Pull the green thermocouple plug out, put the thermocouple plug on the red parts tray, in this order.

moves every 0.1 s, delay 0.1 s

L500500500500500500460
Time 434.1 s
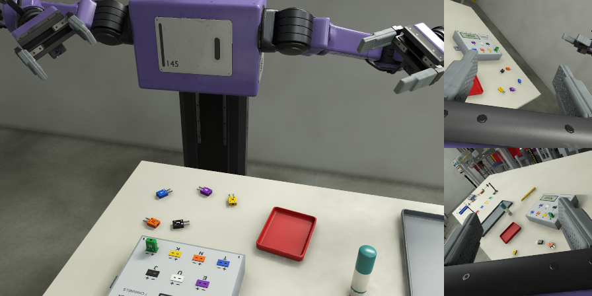C533 R430567427562512422426540447094e349575537 L566572426412507452454461579094e612604528

L493501497501499498460
L483503493503498496463
L467506487505496492500
L452509481507495489500
L441512477509493487500
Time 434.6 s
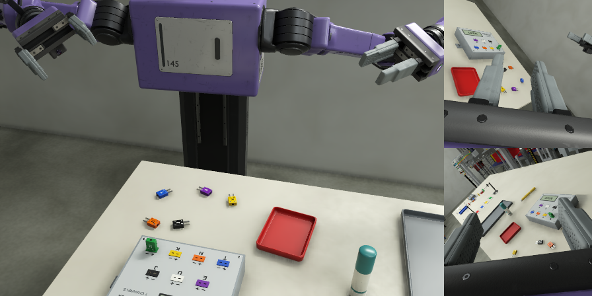C533 R431567427562512422426540447094e349575537 L558574422415515450449460576036e613602525

L436513475510493486500
L434514474510492486500
L434515474509492485500
L433516474509492485500
L434516474509492485500
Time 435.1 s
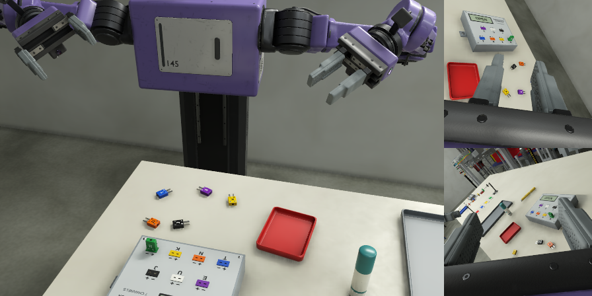C533 R430567427562512422426540447094e349575537 L534579412425538446435462565036e614590509

L434517474509492486500
L435518473509492486500
L435519473510492485500
L436520473510492485500e457463433
L437522473510491484500
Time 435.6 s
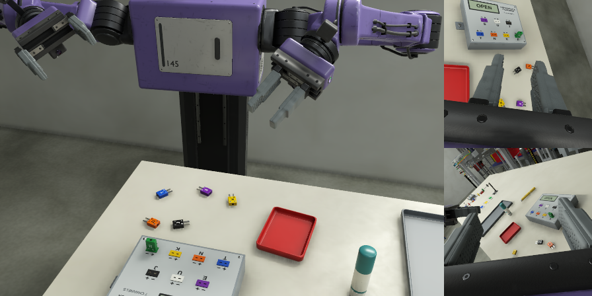C533 R430567427562512422426540447094e349575537 L511586403437556446423467555036e607578490

L437524473510491484500
L439525473510491483500
L440527473511491482500
L444529474512490481500
L448532475512490481500
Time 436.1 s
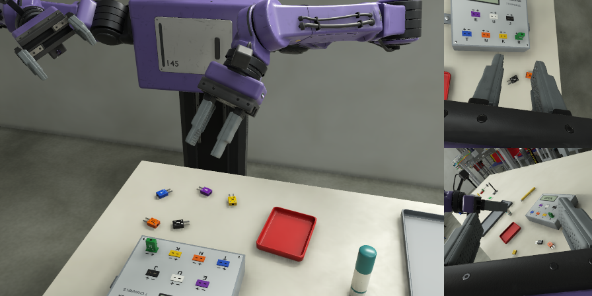C533 R430567427562512422426540447094e349575537 L486596391460577451411479541036e578562462

L456534476512489480500
L464535478512490480500
L473534481511491482500
L482530485509493486500
L490522490505495491500
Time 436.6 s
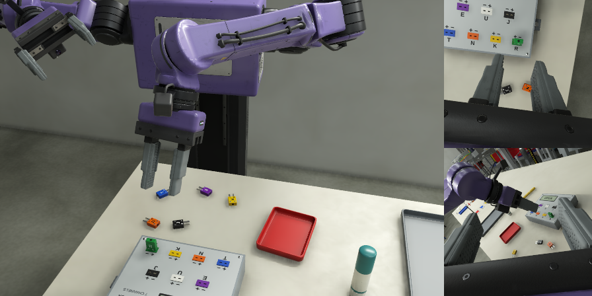C533 R430567427562512422426540447094e349575537 L472609382486591462404497527036e548560453

L496513495
L499506498501498498500
hold
hold
hold
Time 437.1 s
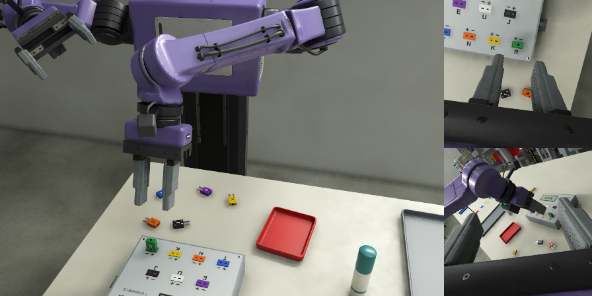C533 R430567427562512422426540447094e349575537 L471613381491593464403500524036e542561452

L500501499
L499506494
L498513489
L497520485
L496524483499501500500
L496525483
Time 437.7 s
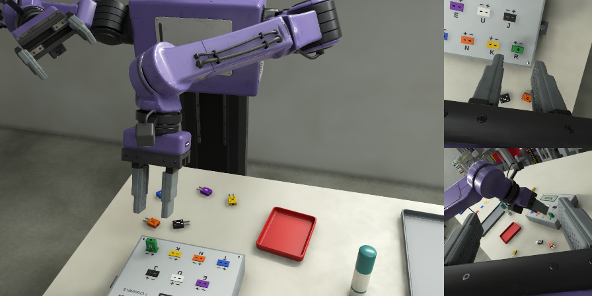C533 R430567427562512422426540447094e349575537 L470617378491593464403500524036e539564451

L496524485
L497521488
L498517491
L499511495
hold
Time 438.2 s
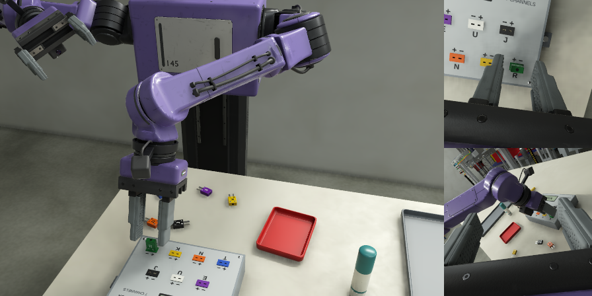C533 R430567427562512422426540447094e349575537 L469625373491593463403500525036e535570450

hold
hold
hold
L500500500500500500464
hold
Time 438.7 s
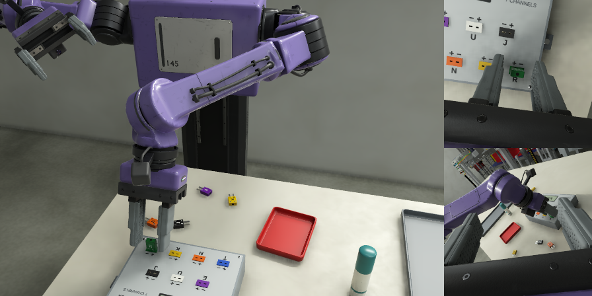C533 R430567427562512422426540447094e349575537 L469626372491593463403500525015e535570449

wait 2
L500499500
L500497500
L500494500
L500491500
L500486500
L500483500
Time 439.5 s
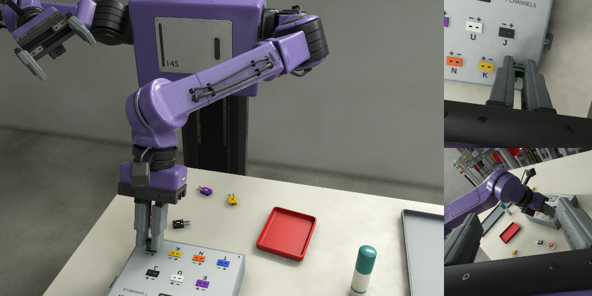C533 R430568427562512422426540447094e349575537 L469626372491593464403500525015e535569450

L500481500
L500483500
L500486500
L500490500
hold
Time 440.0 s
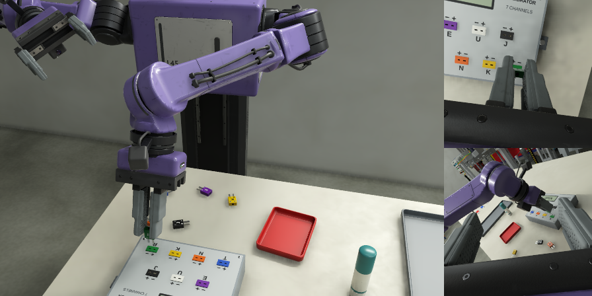C533 R430567427562512422426540447094e349575537 L469619372491592463403500525015e535567450

hold
hold
hold
L510497502499499500500
L522494505498498500500
L539491508497497501500
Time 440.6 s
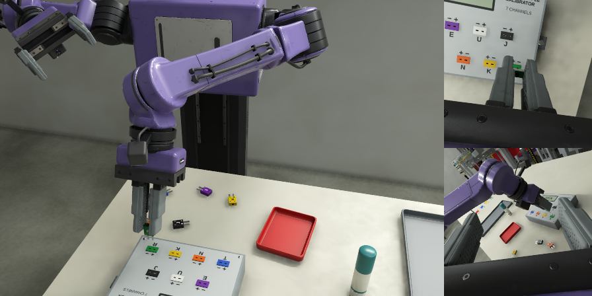C533 R430567427562512422426540447094e349575537 L470618372491592463403500525015e537566451

L551490511497496501500
L560493513497496501500
L564496515497496501500
L565500515497496500500
L565503515497496500500
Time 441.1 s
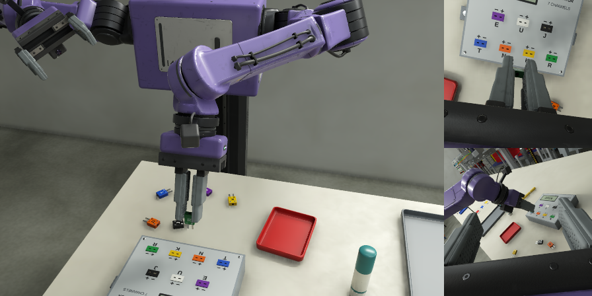C533 R430567427562512423426540446094e349575537 L487615376491590458402500520015e556562453

L565507515498496500500
L564512515498496501500
L563518514497496501500
L559523513497496501500
L549526511497496500500
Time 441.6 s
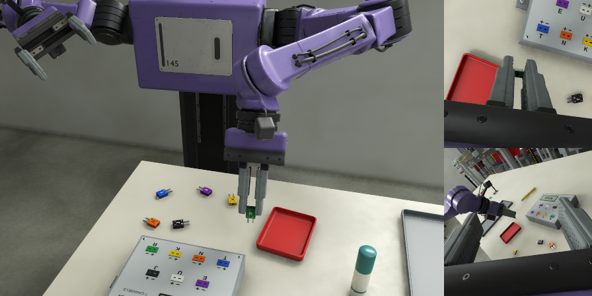C533 R430567427562512423426540446094e349575537 L514619383493588453401500515015e583564465

L537525509497497500500
L522519506498498500500
L511511503
hold
hold
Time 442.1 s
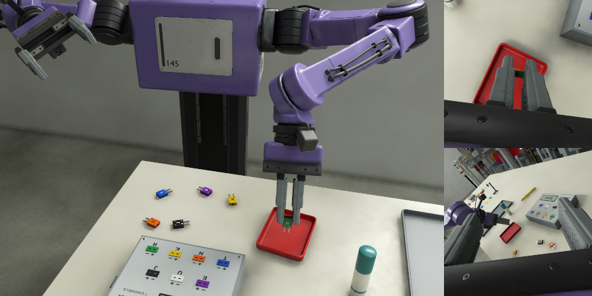C533 R430567427562512422426540447094e349575537 L526626385494587450401500511015e590568469

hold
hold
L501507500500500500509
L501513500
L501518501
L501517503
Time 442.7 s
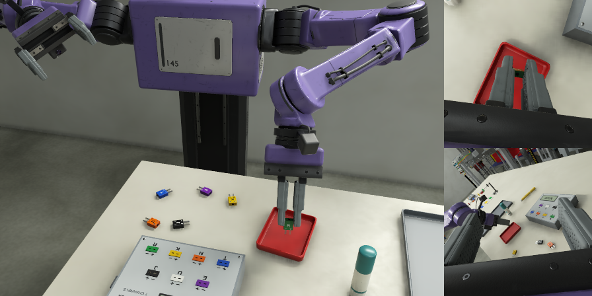C533 R430567427562512422426540447094e349575537 L526628385494587450401500511015e590569469

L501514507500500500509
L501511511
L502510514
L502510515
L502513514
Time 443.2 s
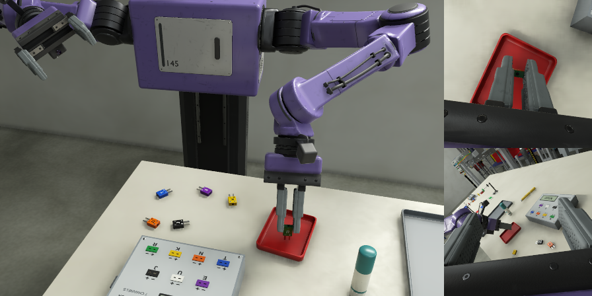C533 R430567427562512422426540446094e349575537 L527633389494586450401500511016e592570470

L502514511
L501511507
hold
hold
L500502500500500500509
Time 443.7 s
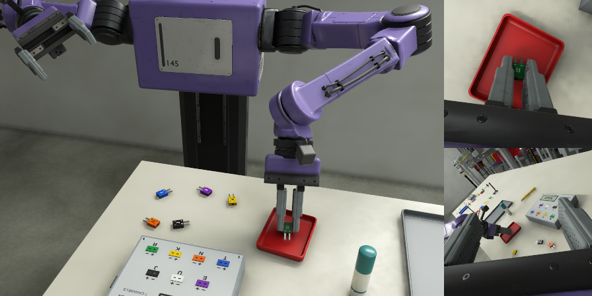C533 R430567427562512422426540447094e349575537 L527637392494587450401500511016e594572471

L500501500
hold
hold
hold
L500500500500500500520
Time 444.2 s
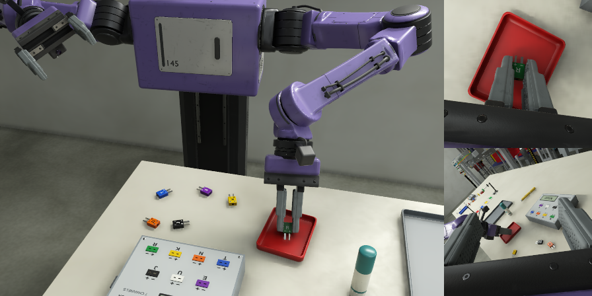C533 R430567427562512422426540447094e349575537 L527637392494587450401500511016e594572471

hold
hold
hold
L500496500
L500490501
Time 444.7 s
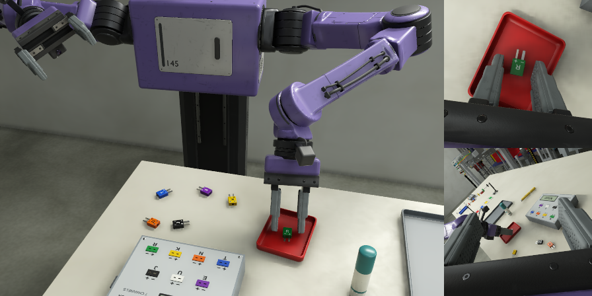C533 R430567427562512422426540447094e349575537 L527637392494587450401500511036e594572471

L500478504
L501465509
L502452515
L503444522
L503443527
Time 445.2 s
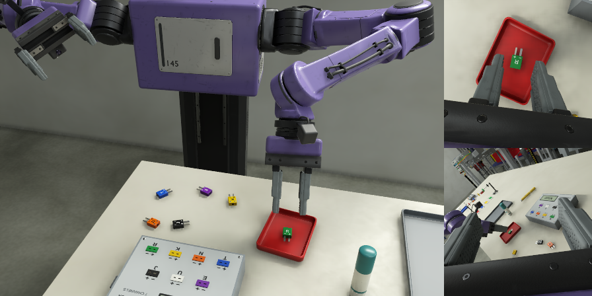C533 R430567427562512422426540447094e349575537 L527626395494586450401500511036e595569474

L503448530
L503460526
hold
L501489508
hold
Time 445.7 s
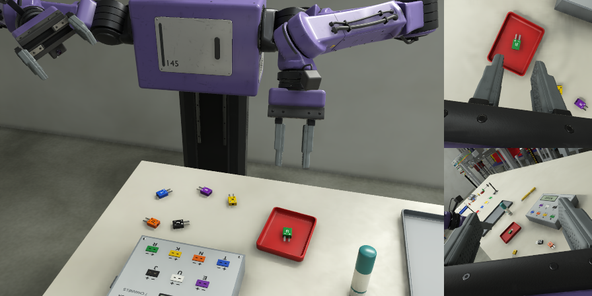C533 R430567427562512422426540446094e349575537 L528609404494586450401500511036e599565481

hold
hold
hold
hold
hold
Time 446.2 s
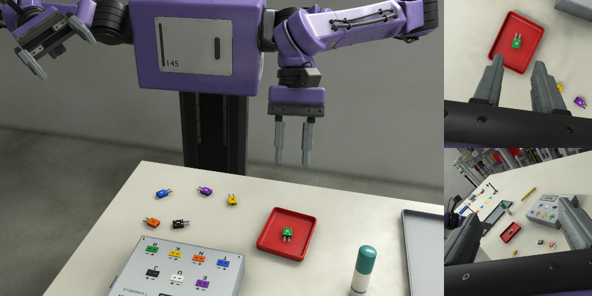C533 R430567427562512422426540447094e349575537 L528609404494586450401500511036e599565481

hold
hold
hold
hold
hold
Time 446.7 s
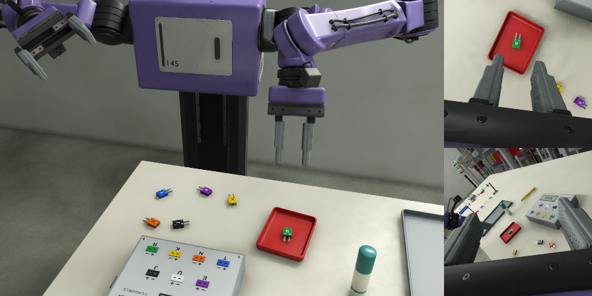C533 R430567427562512422426540447094e349575537 L528609404494587450401500511036e599565481

done
